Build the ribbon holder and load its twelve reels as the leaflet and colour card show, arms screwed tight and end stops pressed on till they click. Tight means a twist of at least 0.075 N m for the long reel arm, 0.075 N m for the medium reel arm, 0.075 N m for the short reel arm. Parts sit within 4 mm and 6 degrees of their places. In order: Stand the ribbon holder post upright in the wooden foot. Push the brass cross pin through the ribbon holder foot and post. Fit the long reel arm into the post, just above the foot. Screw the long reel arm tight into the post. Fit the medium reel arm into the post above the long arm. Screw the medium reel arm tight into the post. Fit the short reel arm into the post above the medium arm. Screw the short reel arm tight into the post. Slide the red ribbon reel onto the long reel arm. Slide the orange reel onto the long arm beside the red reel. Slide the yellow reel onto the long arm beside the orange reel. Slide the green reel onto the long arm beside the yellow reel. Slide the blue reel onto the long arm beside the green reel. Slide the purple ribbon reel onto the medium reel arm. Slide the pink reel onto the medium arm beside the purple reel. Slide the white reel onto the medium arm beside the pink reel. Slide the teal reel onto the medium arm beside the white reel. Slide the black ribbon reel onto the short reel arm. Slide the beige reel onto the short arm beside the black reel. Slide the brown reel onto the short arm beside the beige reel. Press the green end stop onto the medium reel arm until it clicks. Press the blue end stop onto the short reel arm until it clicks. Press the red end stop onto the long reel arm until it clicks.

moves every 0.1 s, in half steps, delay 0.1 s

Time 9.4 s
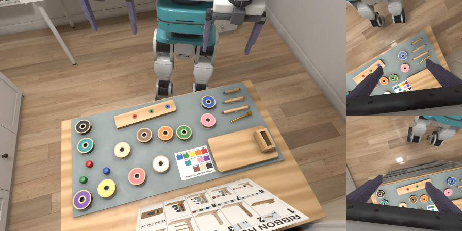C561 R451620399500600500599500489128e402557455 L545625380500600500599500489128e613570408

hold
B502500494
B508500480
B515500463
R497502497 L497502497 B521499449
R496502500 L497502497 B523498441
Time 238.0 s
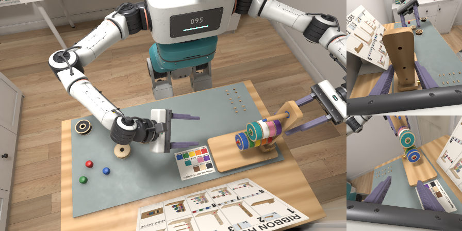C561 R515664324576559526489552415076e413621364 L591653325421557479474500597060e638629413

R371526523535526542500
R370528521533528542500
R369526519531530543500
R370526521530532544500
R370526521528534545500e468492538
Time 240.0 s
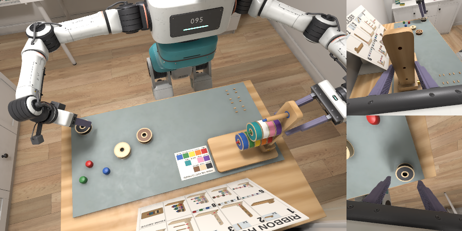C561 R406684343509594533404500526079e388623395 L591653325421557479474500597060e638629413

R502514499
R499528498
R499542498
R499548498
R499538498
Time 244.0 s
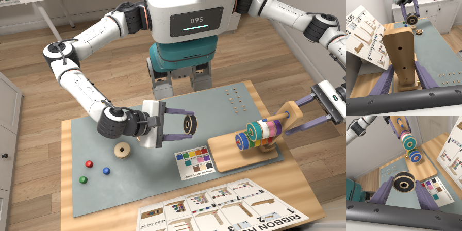C561 R523648322579556527499544410063e420617360 L591653325421557479474500597060e638629413

R622456474459482459500e563522464
R622458474459484461500e567524469
R617460478460484463500e576524470
R600468484468488470500
R577478491478494479500
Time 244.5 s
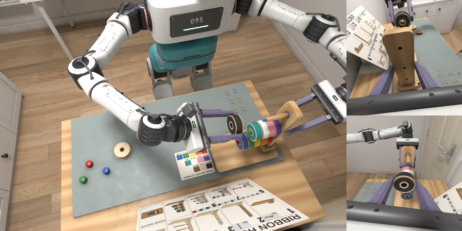C561 R554637317590536525524506403063e439622351 L591653325421557479474500597060e638629413

R556490500488498488500
R541496504
R523498503
hold
hold
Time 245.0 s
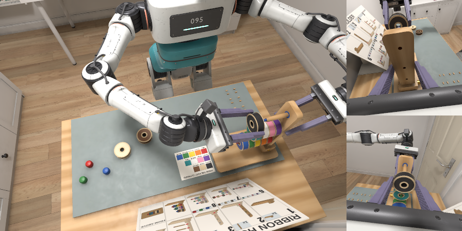C561 R563636317591533524525500403063e445624350 L591653325421557479474500597060e638629413

hold
R513500505
R525500509
R533500510
R532498508
R537498510499500498500
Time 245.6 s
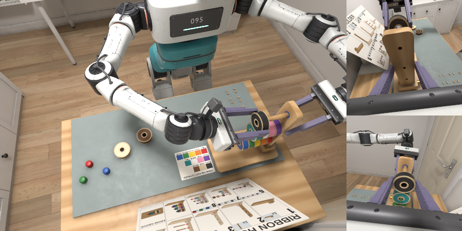C561 R569636319591533524525500403063e449623349 L591653325421557479474500597060e638629413

R544498512
R551498513
R555498516
R547500513
R534500509
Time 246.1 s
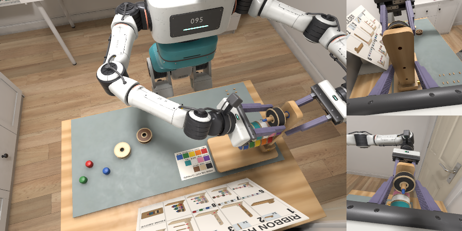C561 R582635323591532524526500403063e460623349 L591653325421557479474500597060e638629413

R519498505
R510500502500500500513
hold
hold
R500500500
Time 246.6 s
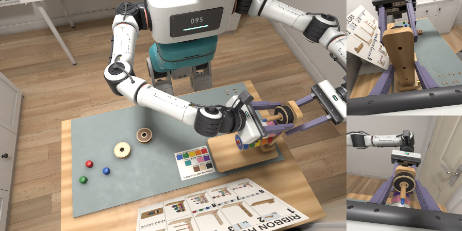C561 R585635323592532524526500403063e462623349 L591653325421557479474500597060e638629413

hold
hold
hold
hold
R481500495
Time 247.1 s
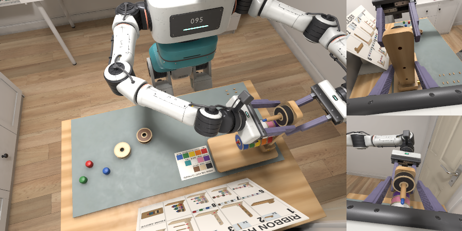C561 R585635323592532524526500403076e462623349 L591653325421557479474500597060e638629413

R456502488
R429506482502502504500e444494500
R411510479501502508500e429488506
R398518480502504514500
R391530484501506523500
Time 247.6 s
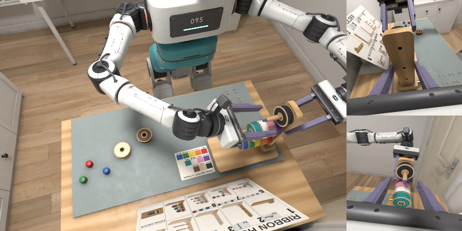C561 R566638319590537522523502403076e446621350 L591653325421557479474500597060e638630413

R388538487503510533500
R386548492505512541500
R385554495504514546500
R383556496503514549500e455450526
R383556496504516550500
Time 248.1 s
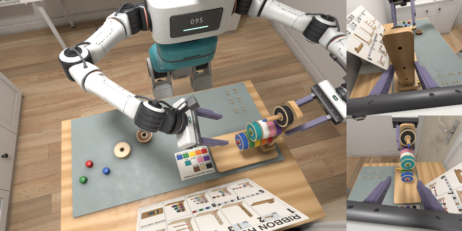C561 R531652317570570513506512401076e428611356 L591653325421557479474500597060e638629413

R381554496505516552500
R379556497505516552500
R379554497504514550503
R379552497504514550500
R379550497504516550500e496476511
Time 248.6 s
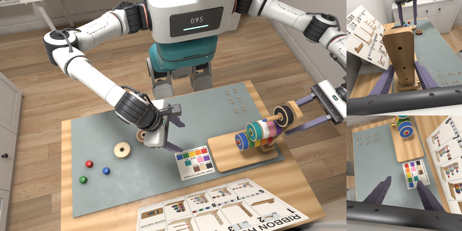C561 R498667316532594509484514402078e422604362 L591653325421557479474500597060e638629413

R379548497504516550500e499478509
R378548500504516550500e504482505
R378546500504516550500
R378544500504516550500
R386540499505514548500e508510492
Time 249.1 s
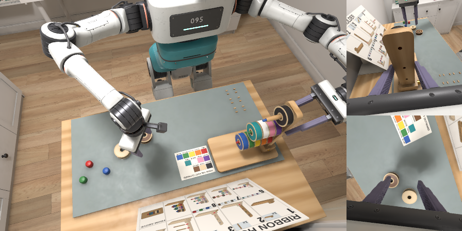C561 R468678316493599511466508406079e421601363 L591653325421557479474500597060e638629413

R400536499504512544500e506520489
R425528502503510533500
R452516501502506521500
R478508499500502511500
hold
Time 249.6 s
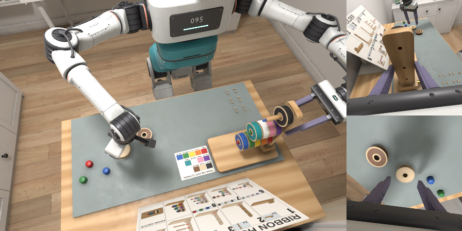C561 R450684317469594515457500410079e422604361 L591653325421557479474500597060e638629413

R500500500
hold
R500502500
R502514499
R503530501
R501542502
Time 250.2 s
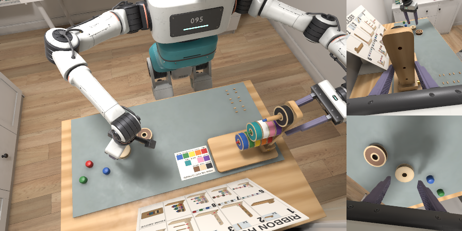C561 R450688317469594514457500410079e423605361 L591653325421557479474500597060e638629413

R500548500e497532493
R500538500e495532493
R500524500
R502512499
R500508500500500500460
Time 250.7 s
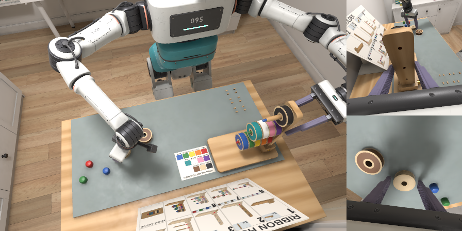C561 R450696317469594515457500409079e422611359 L591653325421557479474500597060e638629413

R500504500500500500460
R500502500500500500460
hold
hold
R500500500500500500460
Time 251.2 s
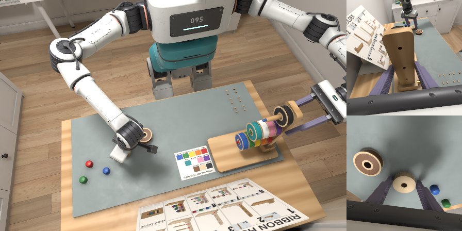C561 R450697317469594515457500410063e422611359 L591653325421557479474500597060e638629413

R500500500500500500490
R500500500500500500490
R500500500500500500490
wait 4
R502478499
R509454501500498496500
R539436499499494483500
R571432498497490468500
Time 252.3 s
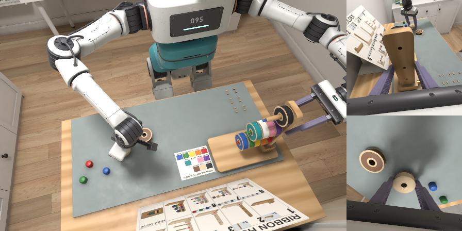C561 R454688316474596513459502409063e421608361 L591653325421557479474500597060e638629413

R600436499497486458500
R618444497497484451500e494490507
R625450497497482447500e497496503
R626448499496482445500
R624446499496482445500
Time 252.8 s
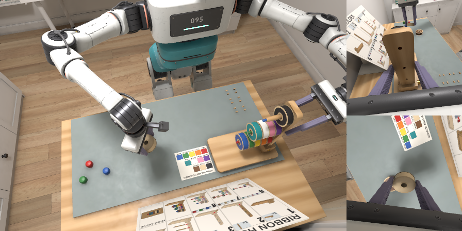C561 R488671316521597509480513403063e420606362 L591653325421557479474500597060e638629413

R626444499496484445500
R626444499496484445500
R624442499496482445500
R622440500494482446500e518520486
R622440500496484445500
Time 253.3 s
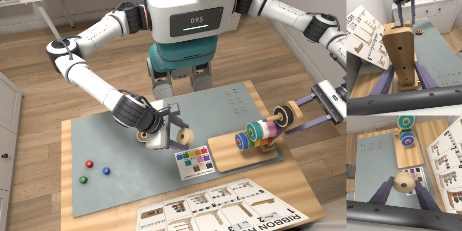C561 R522655316564576513504513401063e423612359 L591653325421557479474500597060e638629413

R622438500496484445500
R619438499496484445500
R614440501495484448500
R607444502496484450500
R588456504497488462500
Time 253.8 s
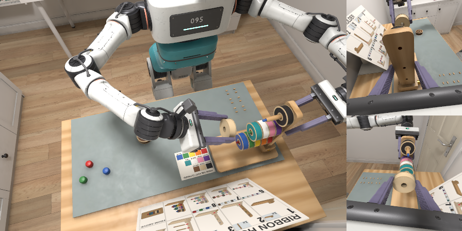C561 R550640316588543522522504403063e437623352 L591653325421557479474500597060e638629413

R570470505498494475500
R553484508499498487500
R538494508500500496500
R521498504
R505500502
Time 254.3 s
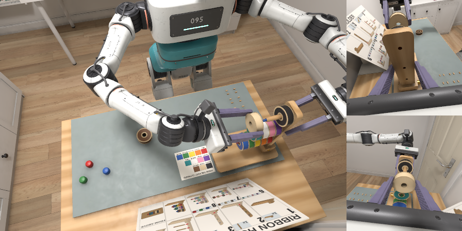C561 R563635317591532524526500403063e446626350 L591653325421557479474500597060e638629413

hold
hold
R515500504e508494499 Le501500502
R528500510499498498500e520496496
R533500510e521496498 Le502496504
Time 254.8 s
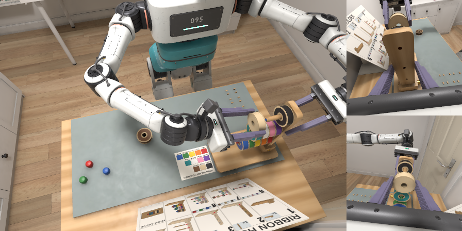C561 R566635319591532525526500404063e448626349 L591653325421557479474500597060e638629413

R532500508
R539498509500502500500
R547498513
R544500512
R534500509
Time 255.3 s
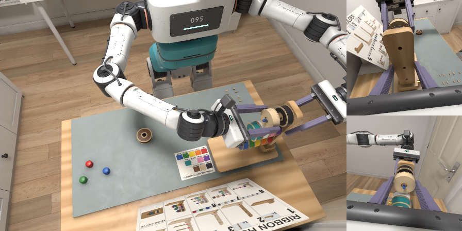C561 R577635321592532525526500403063e455625349 L591653325421557479474500597060e639629413

R520498507
R510498502500500500513
hold
R503500501
hold
